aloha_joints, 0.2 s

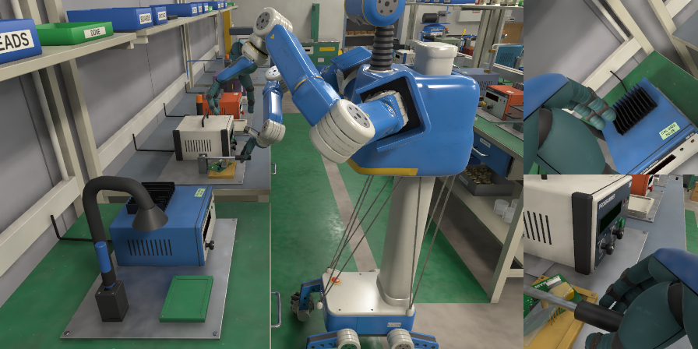R joints 73 51 -94 123 -138 109 13, 512 -201 63, 57 0 -82, 0 -100 0, 28, tips 15 25 124, 21 69 125, 4 68 125. L joints 68 78 -23 120 83 -102 54, 493 241 395, 0 0 -100, -100 0 0, 72, tips 15 -3 125, 21 -90 125, 4 -91 125. Torso joints 587. Base. Camera 396 1168 655, 3 -90 -44, -100 -2 -2
[1.194, 1.358, -0.409, 2.100, 1.445, -1.772, 0.943, 0.75, 0.015, -0.003, 0.125, 0.021, -0.090, 0.125, 0.004, -0.091, 0.125, 1.279, 0.895, -1.649, 2.152, -2.411, 1.909, 0.224, 0.29, 0.015, 0.025, 0.124, 0.021, 0.069, 0.125, 0.004, 0.068, 0.125, 0.587, 0.000, 0.000, 0.000]

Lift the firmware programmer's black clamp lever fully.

[1.192, 1.359, -0.408, 2.102, 1.445, -1.771, 0.944, 0.53, 0.015, -0.015, 0.125, 0.021, -0.078, 0.125, 0.004, -0.079, 0.125, 1.313, 0.863, -1.733, 2.101, -2.406, 1.843, 0.265, 0.20, 0.015, 0.030, 0.124, 0.021, 0.064, 0.125, 0.004, 0.065, 0.125, 0.588, 0.000, 0.000, 0.000]
